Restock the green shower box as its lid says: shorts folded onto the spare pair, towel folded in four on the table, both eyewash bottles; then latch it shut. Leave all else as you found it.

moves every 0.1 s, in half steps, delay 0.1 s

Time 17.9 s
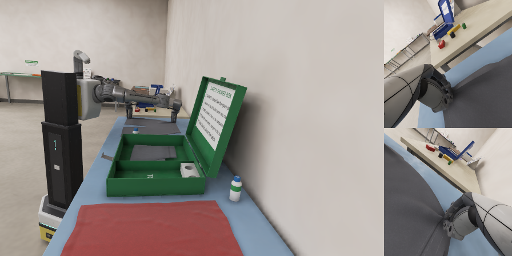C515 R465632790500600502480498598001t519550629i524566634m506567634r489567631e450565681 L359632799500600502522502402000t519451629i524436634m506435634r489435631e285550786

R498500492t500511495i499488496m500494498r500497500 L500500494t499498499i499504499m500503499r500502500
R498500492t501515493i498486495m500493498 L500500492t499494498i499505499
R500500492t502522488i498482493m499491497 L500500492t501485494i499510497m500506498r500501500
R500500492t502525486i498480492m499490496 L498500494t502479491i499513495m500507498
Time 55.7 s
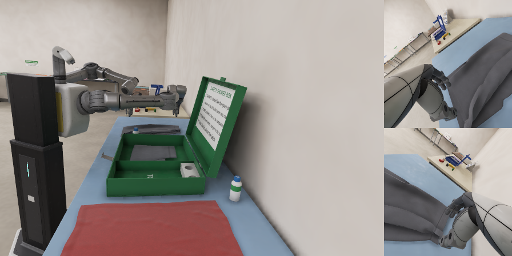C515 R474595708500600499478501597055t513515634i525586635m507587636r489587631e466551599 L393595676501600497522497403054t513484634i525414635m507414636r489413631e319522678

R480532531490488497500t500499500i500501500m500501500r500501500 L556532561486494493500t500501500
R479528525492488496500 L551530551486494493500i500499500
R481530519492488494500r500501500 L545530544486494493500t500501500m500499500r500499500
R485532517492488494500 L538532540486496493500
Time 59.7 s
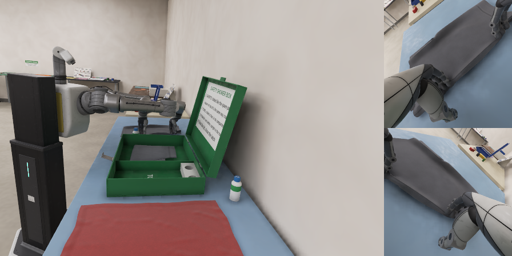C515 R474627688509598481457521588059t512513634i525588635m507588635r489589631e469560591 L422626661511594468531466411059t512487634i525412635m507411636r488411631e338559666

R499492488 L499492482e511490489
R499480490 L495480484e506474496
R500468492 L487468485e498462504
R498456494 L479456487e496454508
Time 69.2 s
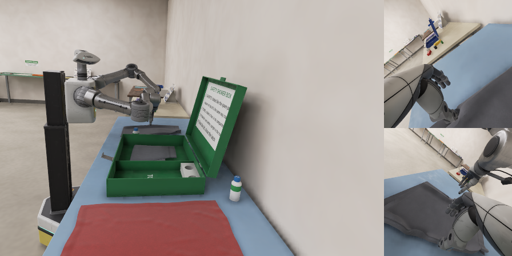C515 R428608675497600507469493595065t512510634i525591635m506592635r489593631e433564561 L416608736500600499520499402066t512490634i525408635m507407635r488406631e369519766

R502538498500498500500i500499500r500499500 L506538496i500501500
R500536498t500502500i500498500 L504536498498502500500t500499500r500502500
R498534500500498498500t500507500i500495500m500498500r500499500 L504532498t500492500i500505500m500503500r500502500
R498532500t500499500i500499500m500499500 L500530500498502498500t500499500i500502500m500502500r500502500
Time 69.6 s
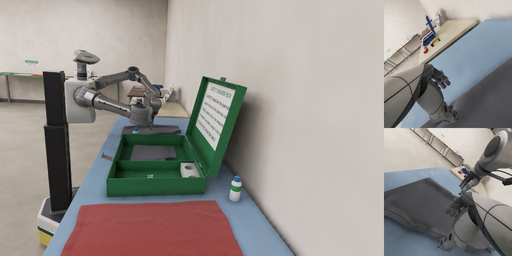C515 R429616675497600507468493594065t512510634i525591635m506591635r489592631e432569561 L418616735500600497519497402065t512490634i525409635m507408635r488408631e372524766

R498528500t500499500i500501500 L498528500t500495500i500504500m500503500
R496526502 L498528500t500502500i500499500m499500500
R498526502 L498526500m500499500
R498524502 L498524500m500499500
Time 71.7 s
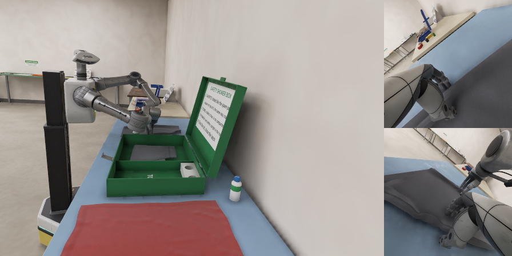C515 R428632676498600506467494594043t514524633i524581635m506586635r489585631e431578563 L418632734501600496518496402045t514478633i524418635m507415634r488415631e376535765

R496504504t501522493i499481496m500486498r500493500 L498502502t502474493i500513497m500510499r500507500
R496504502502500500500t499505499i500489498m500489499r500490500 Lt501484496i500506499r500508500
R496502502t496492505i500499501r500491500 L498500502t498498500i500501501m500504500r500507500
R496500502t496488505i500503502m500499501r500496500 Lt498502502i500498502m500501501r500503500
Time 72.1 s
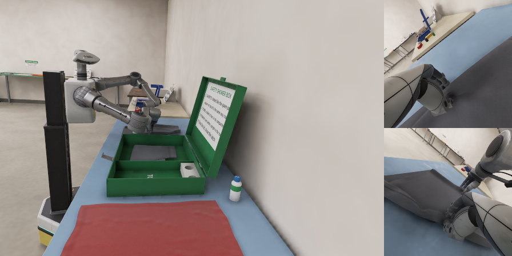C515 R428632677498600508467491594005t519549627i524565632m506573633r489576631e431579563 L419632734501600496518496402014t517459630i524432632m506426633r488423631e376535764

R496502504t496484505i501507503m500501502r500501500 L498500502498498500500t498509503i501495502m500500501
R496502504500500500500t497483504i501510503m500503502 Lt497513504i501493502m500498502r500499500
R496502504t498489503i501508502m500501502r500499500 L498502500t498510503i501497501m500499501r500501500
R496504504500500502500t499493502i501506502r500499500 L498502498t499504502r500503500
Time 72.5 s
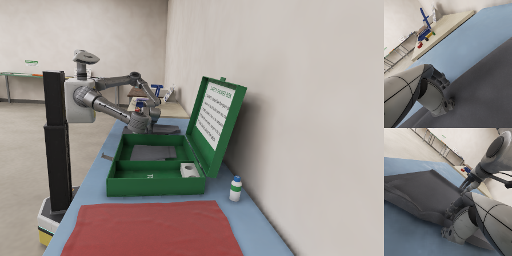C515 R428632678498600509467491594023t516533633i524571635m506574635r489576631e431580564 L419632734501600495518495402024t516467633i525427635m507425635r488425632e376535765

R496504506t499498502i501501501r500498500 Lt500496499i500503499m500501499r500506500
R496506506502500500500t500499500i500501500r500497500 L500504498t501486496i499509498m500504499
R498506504502500500500t500507499i500496499m500498500r500494500 L500504498498502500500t502476492i498514496m500507498
R498508504502500502500t502519495i499490497m500494498r500494500 Lt504467485i498519494m500511497
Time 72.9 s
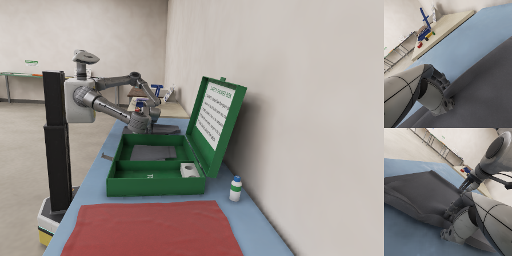C515 R427632679497600509467490594028t515529634i525573635m506573635r489572631e431580564 L419632733501600495518495402015t517461632i524432634m507428634r489430632e376535765

R496506508t503526491i499486496m500492497 Lt503470484i498519493m500511496r500502500
R494504506504500502500t503532486i498482494m500490497r500498500 L498500500498500498500t503473485i498519492r500503500
R496502504t503529484i498482493m500490497r500498500 Lt502474486i498520492m499509497r500503500
R496502502502500500500t502526486i498483493m500490497r500498500 Lt503473485i498521492m499510497r500503500
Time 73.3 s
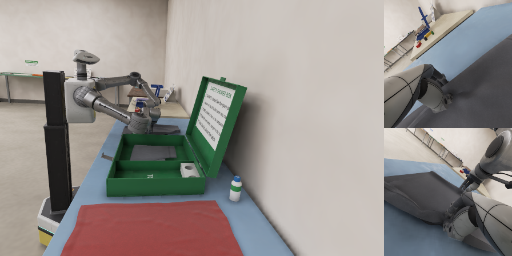C515 R427632680496599511467488594000t519549629i524563633m506566633r489567631e431581565 L419632733501600493518493402002t519452629i524434634m507432633r489432632e376535765

R496502504502500500500t502526485i498481492m499490496r500497500 L498502498t503472484i497522491m499511496r500503500
R496502504t503527485i497480492m499489496r500497500 L498502498498500500500t503472484m500511496r500503500
R496502504502500502500t503527485r500497500 Lt503472484i496523491m500511496r500503500
R496502504504500502500t503527484i496479491m500489496r500497500 L498502500498500500500t503472484m500511496
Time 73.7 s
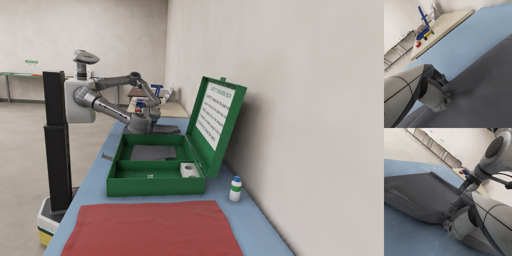C515 R426632681496599513467486593000t519550629i525563634m506564633r489564631e431582565 L419632733502600493518493402001t519451629i524434634m506433634r489435632e376535765

R496502504t503528484i497478491e500502502 L498502498498500500500t503471483i497524490
Rt503528483m500490496r500498500e502498504 Lt503470483m500512495r500502499
Rt503527483m500490496r500498500 Lt503470482i498525489
R498504500t503528483m500489496r500498500 Lt503470483
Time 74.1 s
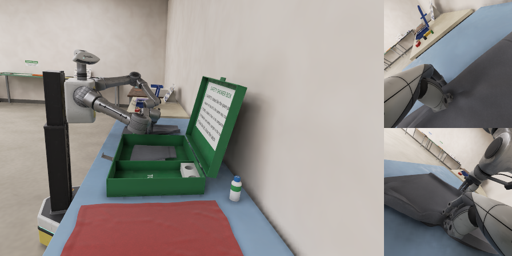C515 R426632682495599515467484593000t519553629i532560634m506561633r489561631e431582565 L419632733502600492518492402000t519451630i519434634m506435634r489437631e375535766

Rt503528483r500498500 Lt503470483r500501500
Rt503528483i489481492r500498500 Lt503470482
Rt503528483m499489496 Lt503470482m499511495
Rt503528483i491477490 Lt503470482
R498504500t503528483i499472488r500499500 Lt503470482r500501500
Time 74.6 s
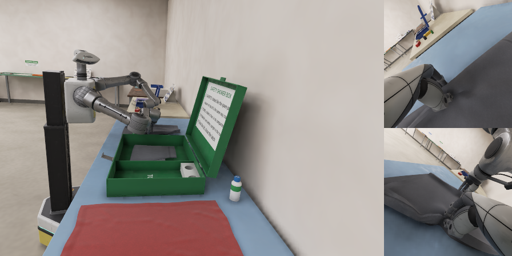C515 R426632682495599515467484593000t519553629i521565636m506560633r489558631e431582565 L419632733502600492518492402000t519451630i520434635m507435634r489438631e375535766

Rt503528483i500471487 Lt503470482
Rt503528482m501489495r500498500 Lt503470482
Rt503528482 Lt503470482
Rt503528482i494472487m500489495 Lt503470482
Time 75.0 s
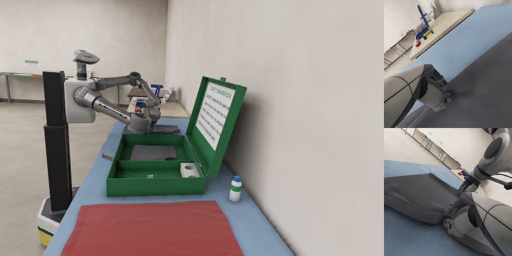C515 R426632682495599515467484593000t520554629i527565636m506559634r489557632e431582565 L419632733502600492518492402000t519451630i520434635m506435634r489438632e375535766

Rt503528482 Lt503470482
Rt503528482 Lt503470482
R498500498t503528482 L498498500t503470482
R498492498t503528482 L498490500t503470482e500490498
R498484498t503528482 L498482500t503470482
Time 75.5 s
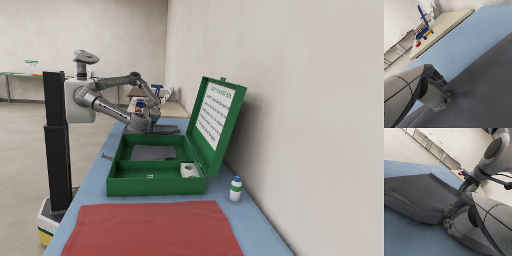C515 R426632682495599515467484593000t520554629i526565636m506559634r489556632e431582565 L419632733502600492518492402000t519451630i520434635m506435634r489438632e375535766

R498478498t503529482 L498478500t503470482
R498476498t503529483 L496476500t503470482
R498476498t503529482m500488494 L498476502t503470482
R498476498t503529481r500499500 L498478502t503470482
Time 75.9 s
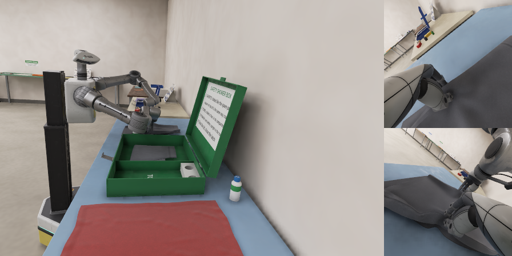C515 R426629681495599515467484593000t520554629i526565636m506560634r489556632e431579564 L419629733501600492518492402000t519451630i520434635m506435634r489438632e375532766

R498478498t503529481i494471486 L498478500t503470482
R498478498t503529481 L498478500t503470482m500511495
R498478498t503529481 L498478500t503470482
R498482498t503529481 L498482500t503470482
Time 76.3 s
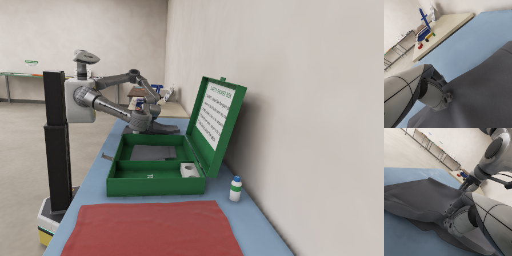C515 R426623681495599515467484593000t520555630i527565636m506560634r489556632e432577564 L419623733501600492518492402000t519451630i520434635m506435634r489438632e373529766

Rt503529481 Lt503470482
Rt503529481 Lt503470482
Rt503529481 Lt503470482
Rt503529481 Lt503470482
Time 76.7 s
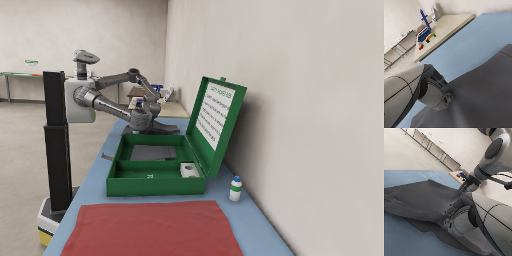C515 R426621681495599515467484593000t520555630i527565636m506560635r489556632e432575564 L419621733501600492518492402000t519451630i520434635m506435634r489438632e373528766

Rt503529481 Lt503470482
Rt503529481 Lt503470482
Rt503529481 Lt503470482
R498502502t503529481 L498502502t503470482
R497512510496502498500t503529481 L496512502t503470482
R497520516494502498500t503529481 L496520502t503470482
R497522518494502496500t503529481 L498524502t503470482
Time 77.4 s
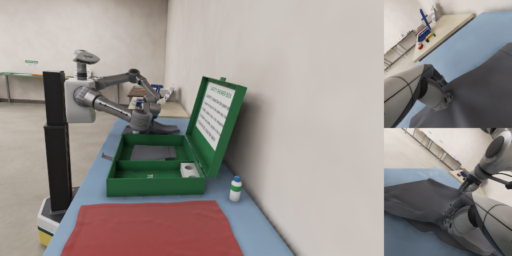C515 R426623682495599513468486594000t520555630i527565636m506560634r489555632e432576565 L419623733501600492518492402000t519451630i520434635m506435634r489438632e373528766

R495520516494502496500t503529481 L498522502t503470482
R495518514494502496500t503529481 L496520500t503470482
R495516514494502496500t503529481 L496516500t503470482
R497514512492504498500t503529481 L498514500t503470482
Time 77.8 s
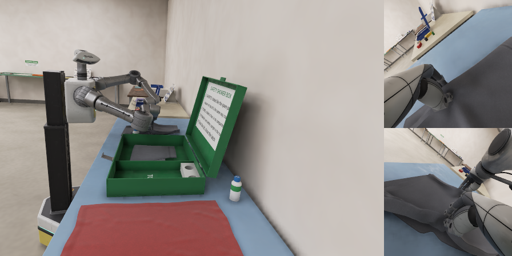C515 R426628685498600508469492595000t520555630i527565636m506560634r489555632e433579570 L419628733501600492518492402000t519450630i520434635m506435634r489438632e374532766

R496510508494502498500t503527483i494472487m500488494 L498510500t503470482r500501500
R498504504494502496500t501515493i495479492m500492497r500502500 Lt503470482
R498500502t498494502i497491497m500499500r500506500 L498500500t503470482
R498498502496500498500t497484505i498497499m500503501r500508500 Lt503470482
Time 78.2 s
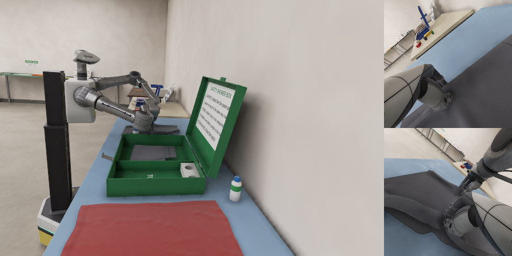C515 R426630687499600503470497595000t519554630i526565637m506560635r489556631e434579574 L419630733501600492518492402000t519450630i520434635m506435634r489439632e375533766

R500500500496500498500t497483504r500506500 Lt503470482
R500500500496500498500t497481504i500500499m501506500r500505500 Lt503470482
R498498500496500498500t499492501i500501500m500502500r500502500 Lt503470482
R498498500496500498500t499496500i500505500m500504500r500504500 Lt503470482
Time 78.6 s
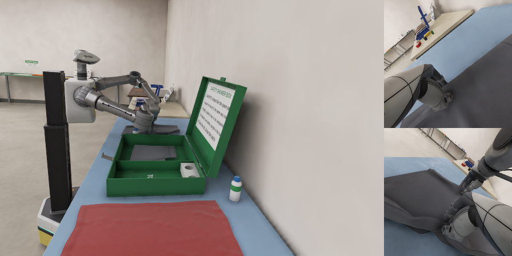C515 R426630687500600500470500595012t516535635i525563635m507564635r489564631e435579575 L419630733501600492518492402000t519450630i520434635m506435634r489439632e375533766

R500498500496500498500t500501500i500503500m500501500r500502500 Lt503470482
R500498500496500498500t500498500i500505500m500505500r500505500 Lt503470482
R500498498496500498500t500499500i500502500m500502500r500502500 Lt503470482
Rt499496500i500505500m500505500r500505500 Lt503470482
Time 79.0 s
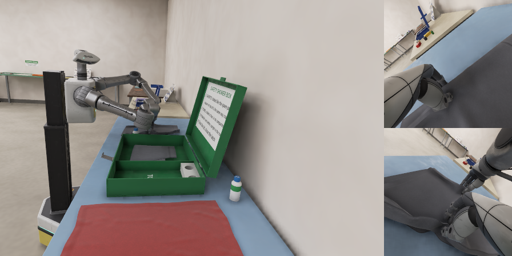C515 R426630686501600497470503595018t516534635i525568635m507568635r489568631e436578577 L419630733501600492518492402000t519450630i520434635m506435634r489439632e375533766

R498498496496500498500t500499500i500501500m500501500r500501500 Lt503470482
R500498494t499496500i500504500m500504500r500504500 Lt503470482
R500498494496500498500t500498500i500501500m500501500r500501500 Lt503470482
R500498494496500498500t499495500i500504500m500505500r500505500 Lt503470482
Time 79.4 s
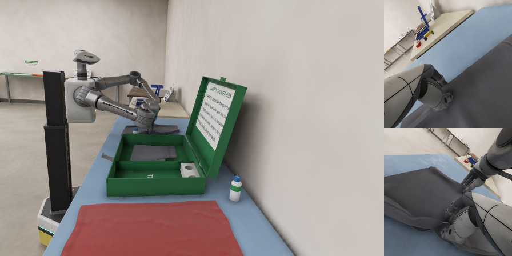C515 R427630685502600495470506595025t515530635i525571635m507571635r489571631e436577577 L419630733501600492518492402000t519450630i520434635m506435634r489439632e375533766

R500498494496500498500t500499500i500501500m500501500r500501500 Lt503470482
R500498492496500500500t499496500i500504500m500504500r500504500 Lt503470482
R499498490496500500500t500499500i500501500m500501500r500501500 Lt503470482
R501498488496500498500t499496500i500504500m500504500r500505500 Lt503470482
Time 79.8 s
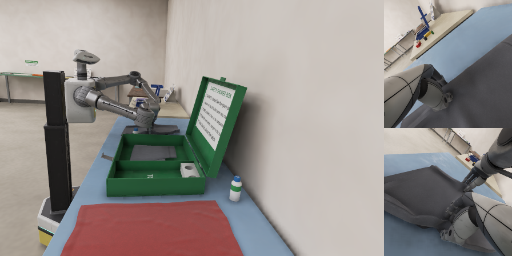C515 R427630684502600492470509595031t515527635i525574635m507575635r489575631e436576577 L419630733501600492518492402000t519450630i520434635m506435634r489439632e375533766

R501500488496500498500t500499500i500501500m500501500r500501500 Lt503470482
R499500488496500498500t499496500i500504500m500504500r500504500 Lt503470482
R499498488t499494500i500506500m500506500r500506500 Lt503470482
R500498492498500500500t499491500i500509500m500510500r500509500 Lt503470482
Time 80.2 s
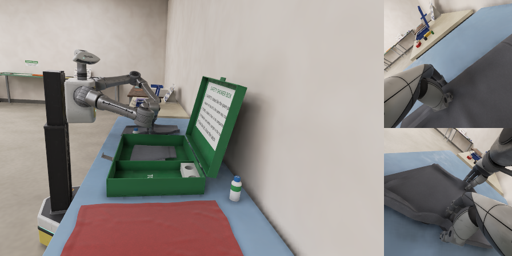C515 R428630681504599489471511595036t514525635i525577635m507577635r489577631e436575576 L419630733501600492518492402000t519450630i520434635m506435634r489439632e375533766

Rm500509500 Lt503470482
Rm500507500 Lt503470482
Ri500502500 Lt503470482
Lt503470482
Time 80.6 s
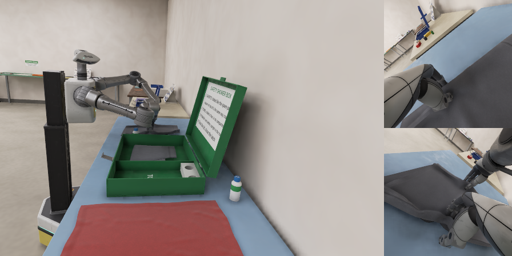C515 R428630680503599489471512595054t513516635i525585635m507588635r489586631e436574575 L419630733501600492518492402000t519450630i520434635m506435634r489439632e375533766

R498498502 Lt503470482
R498500506504500500500i500501500m499500500 Lt503470482
R501500510508500502500 Lt503470482
R501502510510500503500m500499500 Lt503470482
R498502508510500503500m500499500 Lt503470482
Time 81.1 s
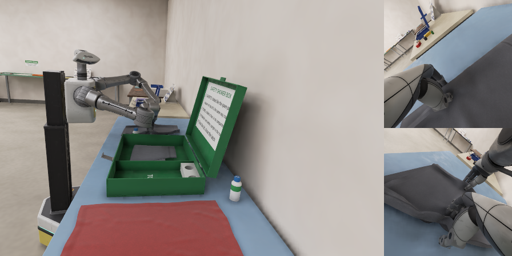C515 R428630682503600491470509595055t513516635i525586635m506588635r489586631e436575575 L419630733501600492518492402000t519450630i520434635m506435634r489439632e375533766

R498504506510500503500m500498500 Lt503470482
R498506502510500501500m500499500 Lt503470482
R498510502510500501500 Lt503470482
R498512500508500502500 Lt503470482
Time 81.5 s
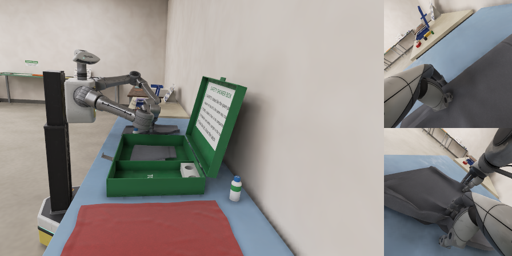C515 R428631683500600499470501595054t513516635i525586635m506586635r489586631e435578573 L419630733501600492518492402000t519450630i520434635m506435634r489439632e375533766

R498508500504500502500 Lt503470482
Lt503470482
Lt503470482
Rt500500499m501501501 Lt503470482
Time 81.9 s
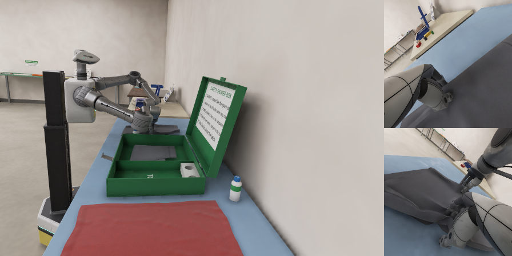C515 R428632684499600503470497595053t513516635i525585635m506585635r489586631e434580571 L419630733501600492518492402000t519450630i520434635m506435634r489439632e375533766

Rt500502499i500499500m500498501r500498500 Lt503470482
R496506502t500505499i500498500m500500501r500495500 Lt503470482
R496506504t501514499i500493500m500497500r500494500 Lt503470482
R496506506t500500501i500500501m500500501r500499500 Lt503470482
R496506506498500500500t500500501i500498501m500498501r500498500 Lt503470482
